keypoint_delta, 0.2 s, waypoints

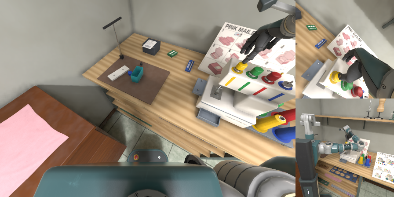R 389 248 349, 1 100 0, 42 -1 91, 48, tips 15 16 125, 23 78 125, 7 78 125, -10 41 65, -21 39 59. Base. Head 0 59. Camera 542, 0 86 52, 100 0 0

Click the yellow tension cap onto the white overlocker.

R499512499499500497503500505t500500500i500500500m500500500r500499500l500500500 B500500500
